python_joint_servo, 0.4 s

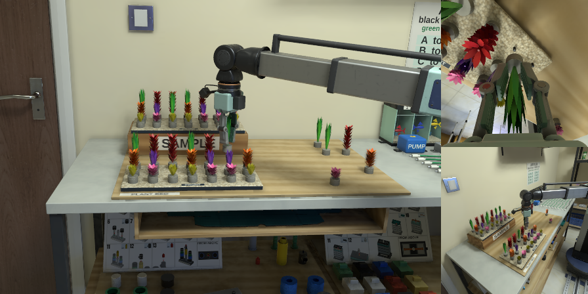R joints 38 94 170 170 0 -94 7, 679 -490 114, 0 0 -100, -70 -71 0, 23. Torso joints 658. Base. Camera 836 690 445, -11 -95 -29, -99 11 3
arm.servo_j([0.662, 1.637, 0.170, 0.170, 0.001, -1.642, 0.119])
arm.gripper.move(0.023)
torso.move(0.658)
base.move(0.000, 0.000, 0.000)

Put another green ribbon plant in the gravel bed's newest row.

arm.servo_j([0.662, 1.583, 0.169, 0.169, 0.001, -1.588, 0.119])
arm.gripper.move(0.018)
